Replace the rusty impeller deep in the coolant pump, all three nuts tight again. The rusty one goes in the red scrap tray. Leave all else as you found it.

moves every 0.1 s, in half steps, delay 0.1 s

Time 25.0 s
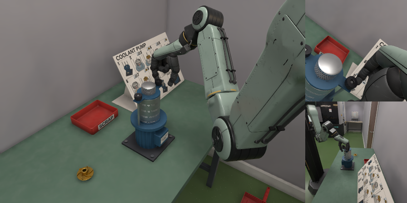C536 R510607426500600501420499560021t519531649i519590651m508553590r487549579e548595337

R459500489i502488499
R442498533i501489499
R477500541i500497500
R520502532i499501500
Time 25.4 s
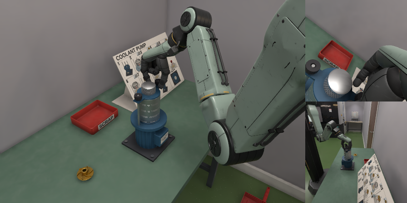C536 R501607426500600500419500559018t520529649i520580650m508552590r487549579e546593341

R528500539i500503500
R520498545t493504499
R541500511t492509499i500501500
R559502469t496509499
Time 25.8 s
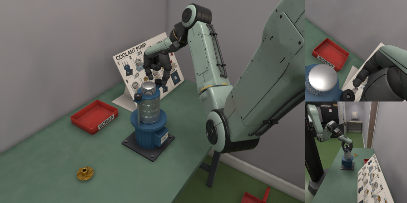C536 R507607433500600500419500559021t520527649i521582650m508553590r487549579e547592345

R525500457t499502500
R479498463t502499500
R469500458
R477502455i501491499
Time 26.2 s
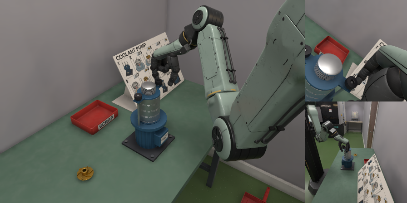C536 R511607427499600501420499560021t518531648i519590651m508553590r487549579e549594339

R460500491i502488499
R442498533i501490499
R475500543i500498500
R520502532i499502500
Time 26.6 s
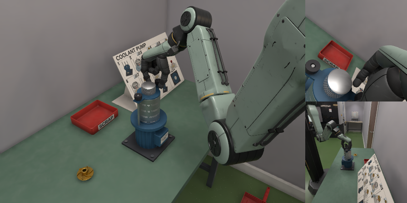C536 R502607425500600500419500559017t519530648i521580650m508552590r487549579e546594340

R530500538
R520498545t492503499
R540500512t492508499
R559502469t495509499
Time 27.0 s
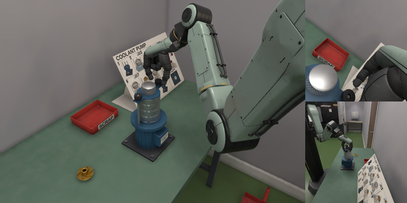C536 R507607433500600500419500559021t519527649i520582650m507553590r487549579e547592345

R525500457t500502500
R480496465t502500500
R471500460
R477502455t501499500i501491499
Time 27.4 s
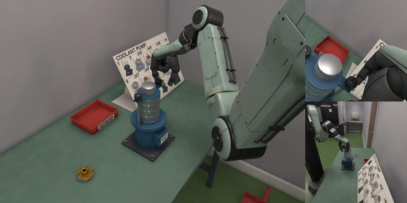C536 R511607427500600501420499560021t518531648i519590651m508553590r487549579e549594339

R459500489i502488499
R442498533i501489498
R477500541i500498499
R520502532i499502500
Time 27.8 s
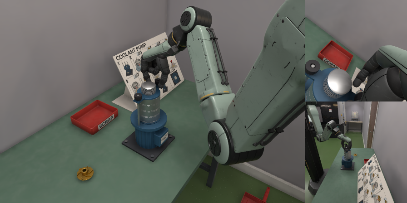C536 R501607426500600500419500559017t520530649i521579649m508552590r487549579e545593341

R528500539
R520498545t493504500
R540500512t493508499
R559502469t496509499
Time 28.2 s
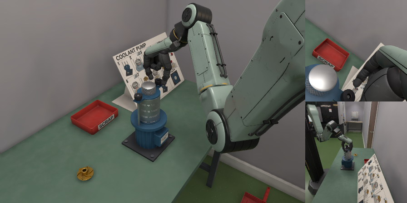C536 R507607433500600500419500559021t519527649i520582650m508553590r487549579e547592345

R525500457t500502499
R478498469t502499500
R463500489t502498500
R471500502i501493499
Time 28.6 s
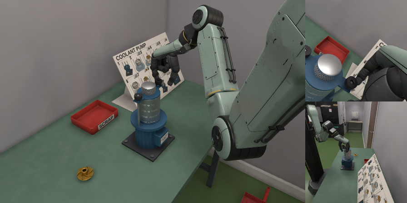C536 R510607427500600500420499559020t519531648i519588651m508553590r487549579e548594340

R485500504i501494499
Ri500498500
hold
hold
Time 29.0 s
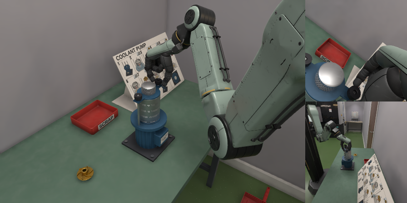C536 R507607427500600500419500559018t519530648i520581650m508552590r487549579e547594341

R506500495
R514500489500498500500
R512498470
R499498460
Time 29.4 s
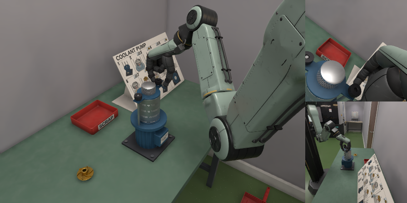C536 R509607426500600500419500558021t519530648i519587651m508553590r487549579e548594338

R464500493i501492499
R440500534i501490498
R472500542i500497499
R519502534i499500500
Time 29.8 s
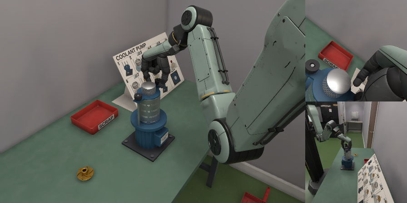C536 R502607425500600500419500558018t519530648i520582650m508552590r487549579e546594340

R528500539i500502501
R522500544t492505500
R540500512t492510499
R558502470t496509499
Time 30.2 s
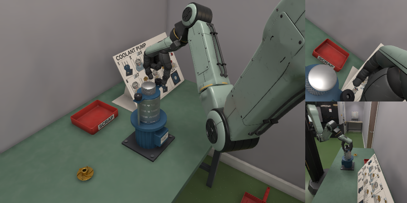C536 R506607432500600500419500558024t521525649i520583650m508552590r487549579e546592346

R525500457t500502500
R480496465t502499500
R472500461t502498500
R480502455i501492499
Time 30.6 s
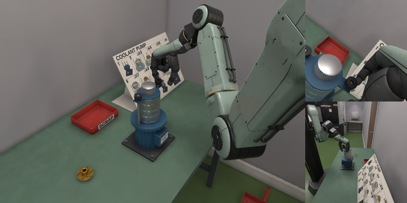C536 R511607427500600500419499559020t518532649i519589651m508553590r487549579e548594340

R459500489i501488498
R441498531i501489498
R474498541i500497499
R519502534i500501500
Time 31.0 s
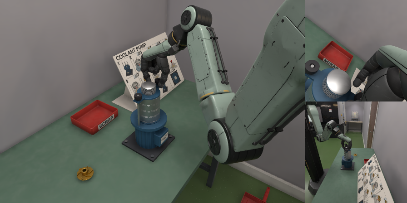C536 R501606426500600500419500558018t520529649i520580649m508552590r487549579e545593342

R528500539i500503501
R522500547t492504499
R541500513t491509498
R559502469t495509499i499500500
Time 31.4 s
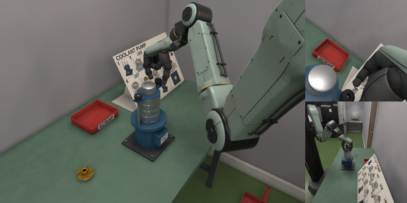C536 R507606433500600500419500558021t519527649i521582650m507553590r487549579e547592346

R527500456t500502500
R479498463t502499501
R471500460
R478500456i501492499
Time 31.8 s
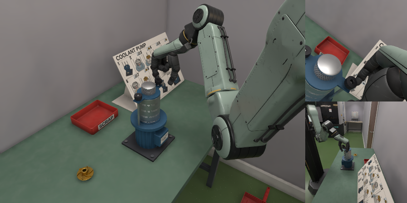C536 R511606427499600501419499559020t518532649i519589651m508553590r487549579e549594340

R459500489t501499500i502489499
R441500531i502489498
R477500541i500497499
R520502532i499501500
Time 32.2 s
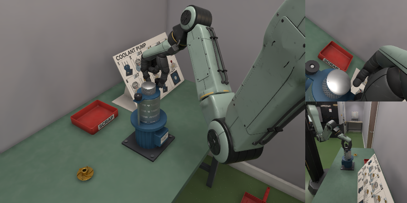C536 R501606426500600500419500558018t520529649i521580650m508552590r487549579e545593342

R528500539t496502499
R520500545t492505499
R541500511t492509498i500501500
R561502467t497507499
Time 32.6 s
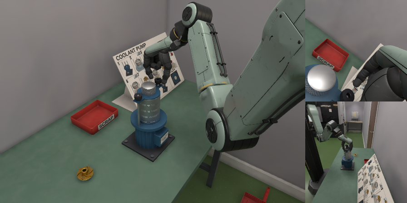C536 R506606433500600500419500558022t519526649i520581650m508552590r487549579e546592346

R527500456t501501500
R478498469
R463500489t502498501
R472504504t501499500i501493499
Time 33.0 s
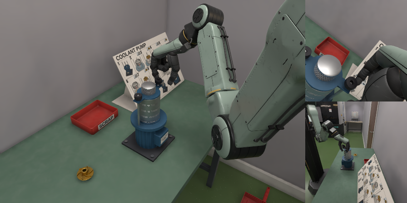C536 R511606427499600501419499559020t518531648i519588651m508553590r487549579e548594340

R488502507
Ri500499500
R502498499
hold
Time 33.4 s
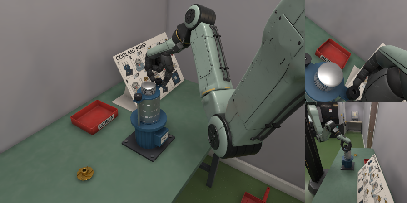C536 R507607428500600500419500558017t519530648i520582650m508552590r487549579e547593341

Ri499499500
Rt500504500i500496500
R500498500i500495500
Ri500495500
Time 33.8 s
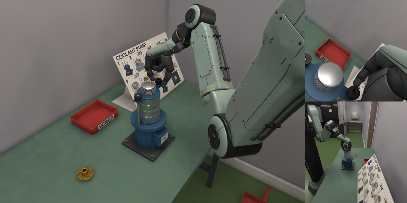C536 R507607428500600500419500558015t519532648i520581650m508552590r487549579e547593341

Rt500503500i500495500
Rt500503500i500498500
Rt501500500
R500498500t501508498i502490497m500500498r500500499
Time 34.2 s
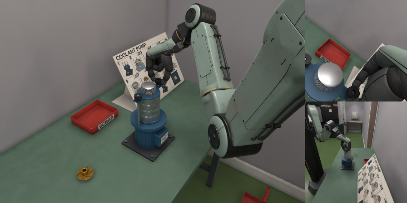C536 R507606428500600500419500558012t519534649i520578651m508552590r487549579e547593342

R502494499500494500500t502516495i503482494m500500496r500500496
R500494500500464500500t502522493i504477492
R500496500500432500500m500500496r500500496
R500494500500442500500m500500496r500500497
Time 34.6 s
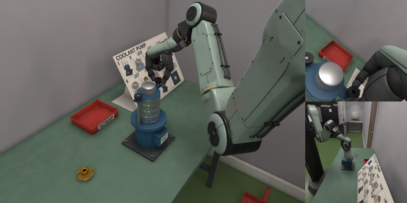C536 R507605427500600500409500542009t519536648i521576650m508553586r487549576e547591348

R500492500r500500497
R500490500500496500500m501500496r500500497
R500484497500498500500m501500496r500501497
R500482497
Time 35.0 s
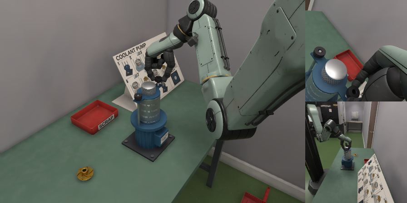C536 R507604428500600500403500524009t519536648i522576650m508553581r487549572e547589352

R500484503t503521494m500500497r500501497
R500490503m500500497
hold
Rm500501498r499501498
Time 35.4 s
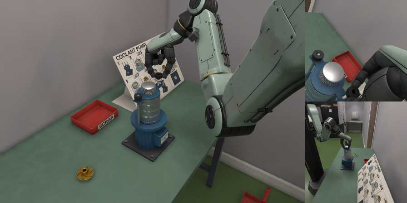C536 R507601428500600500403500523009t519536648i522576650m509553578r487550569e547589353

hold
hold
R515500503500504500500
R533500507500508500500
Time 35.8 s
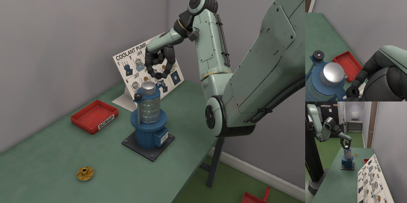C536 R507601428500600500403500524010t519536648i522576650m509554576r486551567e548589353

R554502511500510500500
R572506514500510500500t504521493r500501500
R585512517500510500500
R593520521500510500500
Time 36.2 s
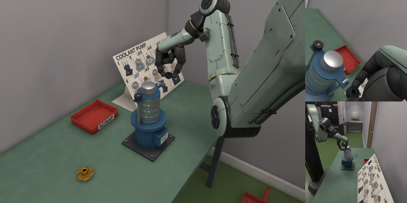C536 R518601430500600500405500530010t519536648i522576650m509554576r486551567e551589352

R595530520499510498500
R593538518499512498500
R588548517502512499500
R582560517502510499500
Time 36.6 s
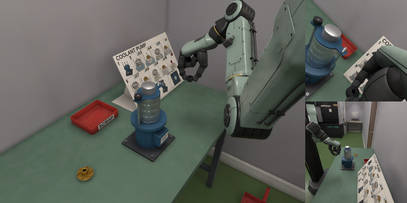C536 R542609435499600500408499539010t520536648i522576650m509554576r486552567e560590351

R572570514500510497500
R564580513500510497500
R553588512500510497500
R542594508502510499500
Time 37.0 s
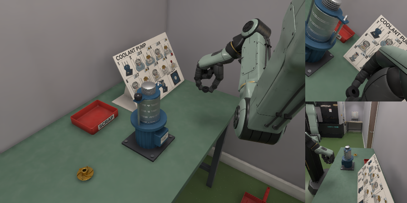C536 R556623437499600499411500545010t520536648i522576650m509554576r486552567e564590349

R532598505502510499500
R525600503502512499500
R515598503502512499500
R510594503503510498500
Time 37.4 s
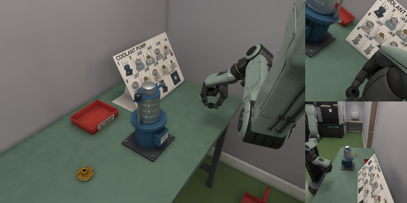C536 R564645439499600499415500552010t520536648i522576650m509554576r486552567e565591347

R504584502503508498500
R500570500502506499500
R498552501502504499500
R498536501
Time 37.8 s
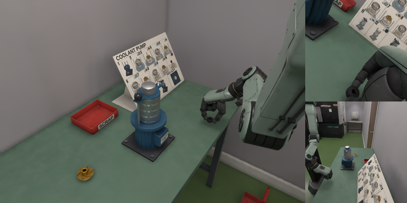C536 R566665439499600499418500558010t520536648i522576650m509554576r486552567e566591347

R499518498
R499506498
hold
hold
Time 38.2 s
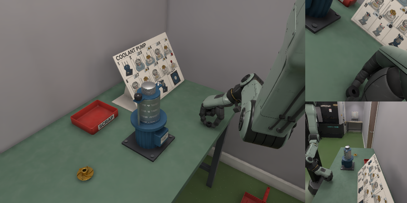C536 R566669439500600500419500558010t520536648i522576650m509554576r486552567e566591347

Rt502514496i502486496
R500502500t500503499i500497499
Rt500499500i500501500
hold
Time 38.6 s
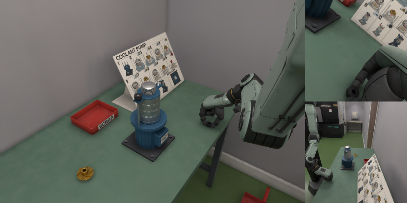C536 R566669439500600500419500558011t520535648i521576650m509554576r486552567e566591347

Ri500501500
R500498500t500499500
R500484500t500497500i499503500
R498466501t500496500
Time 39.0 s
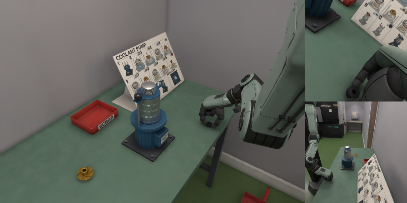C536 R566669439500600500419500558013t520534648i521578650m509554576r486552567e566591347

R497448500500506500500t500498500i500503500m500500501r500500501
R498432497500512500500t500499500i500502500m500499506r500498505
R495416497500514500500m500500507r500499506
R489404496500516500500i499501500m499500507r500499506
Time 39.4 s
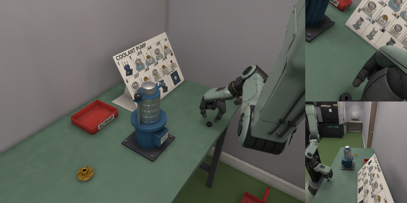C536 R565658439500600500421500562018t520531648i521581650m509553578r486551569e564592343

R483402491498516501500m499500507r500499506
R476402489498516501500m500500503r501499505
R465404484497516500500m500500503r501498505
R457406481498516501500m500500502
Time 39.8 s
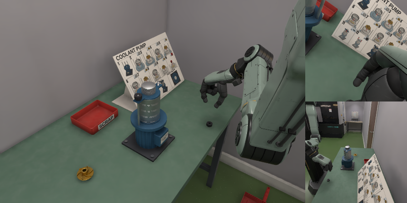C536 R561633437500600501431500572018t520531648i520583650m508553586r486549577e561594337

R450414476498516501500
R442420472498516501500m500500502
R432426469498516501500m500500502
R424434465498516501500
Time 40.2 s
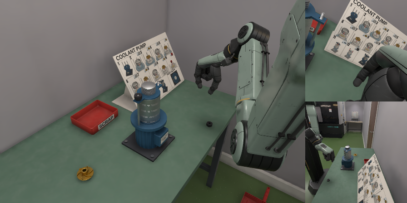C536 R551616432500600501439500580018t520531648i520583650m508553588r487548579e558595334

R420444464498516501500
R415454460498516501500
R414462459500516500500
R411468458500516500500
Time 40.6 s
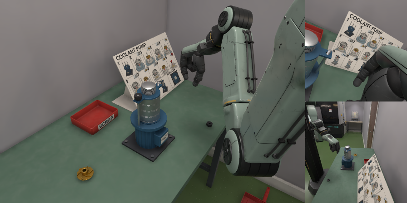C536 R533604424500600500450500587018t520531648i520583650m508553590r487548579e553596330

R410476457498516501500
R408482455498516501500
R408486458498516501500
R408490458498514501500
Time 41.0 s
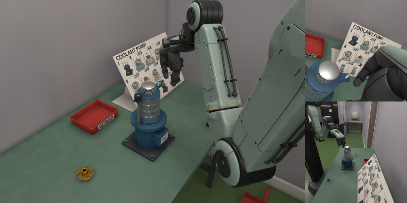C536 R511597413501600500464500593018t520531648i520583650m508553590r487548579e546597326

R411498458498514501500
R418506460501514502500
R442526472501512502500
R472546487498508501500
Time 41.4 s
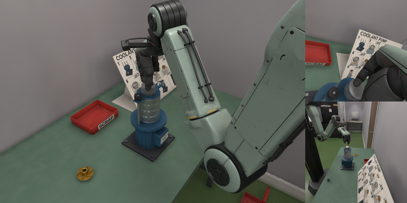C536 R492598404500600501475499597018t520531648i520583650m508553590r487548579e543597323

R492548496
R500538500
R503520500
R502506499
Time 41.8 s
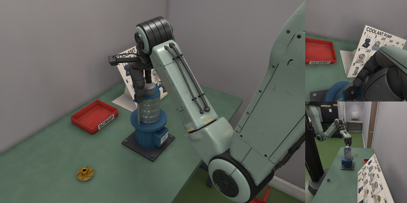C536 R490607403500600499477501597018t520531648i520583650m508553590r487548579e545598319

hold
hold
R498502501i500499500
Rt499504500i500495500
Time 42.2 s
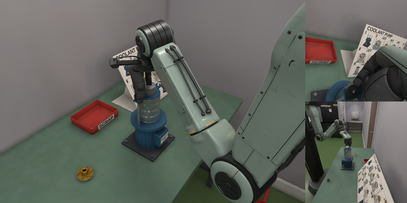C536 R490607403500600500477500597018t520531648i520583650m508553590r487548579e546598319

Rt500504500
R498500501i501495500
Rt500503500i500499500
R500500500500494500500t500503501
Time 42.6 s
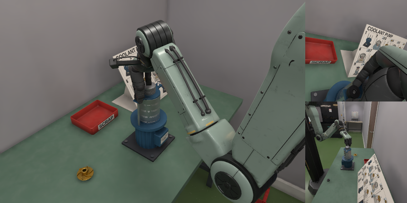C536 R490608404500600500477500597012t520534648i521579650m508553590r487548579e545598319

R500500500500468500500t500499500i500498499
R500500500500440500500t502518494i504478493m500500498r500501498
R500500500500428500500t504538483i508460482m500499496r500500496
R500500500501426502500t507550473i511449470
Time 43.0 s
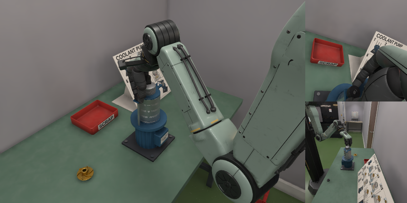C536 R490608404501600500448501586009t520537648i521577650m508553589r487549578e547598320

R500498500500424503500m500500496r500500496
R500498500498422501500t506549474i511450471m500500496r500500497
R498498501500420500500m500500496r500500497
R498498501500420500500i511448470m500500496r500500497
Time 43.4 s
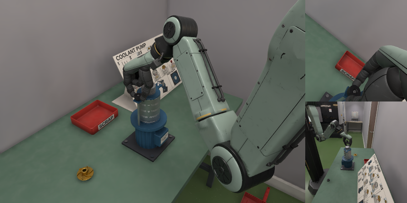C536 R490608404500600500409500542007t520539647i521577649m508552583r487548574e545596329

R497498500497442500500
R497498500497474500500m500500496r500501497
R497498500
Rm500500497r500501498
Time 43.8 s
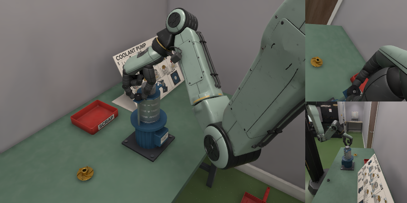C536 R490608404500600500400499508007t520539648i521577649m508552580r487549571e544595336

Rt505546476i510450472r499501498
Rt502524492i504474491r500500499
R497496500t501500500i500500501m500500501r500499501
Rt501500500i500501500
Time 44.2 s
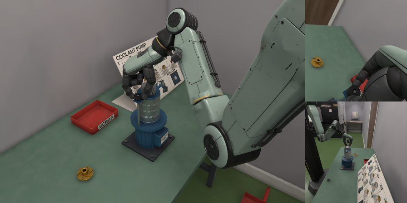C536 R490608404500600500400500508009t520537648i521577650m508552577r487549569e544595337

Rt500500499i500501500r500500501
Rt500501499i500501499
Rt500501499i500501499
Rt500498499i499504499
hold
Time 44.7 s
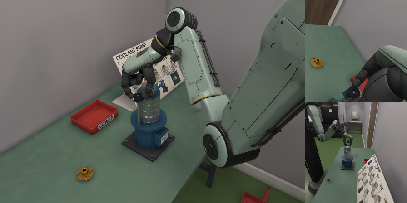C536 R490607404500600500400500508012t520535648i521579649m508552578r487549570e544594337

R500500500500520500500t500498500i500502501
R500502500500548500500m500500501r500500501
R500502497500564500500t500498501i500498501m500500504r500499503
R502500496502570499500t500498501i500499500m500500507r500499506
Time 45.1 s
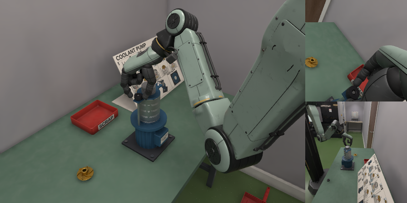C536 R489608404500600499403500525016t520532647i520582650m508552578r487549570e545596333

R506500495502552499500m500500507r500499507
R511502491503522500500m500500506r500500506
R511502479m500500503
R508502458500500500500m500500503
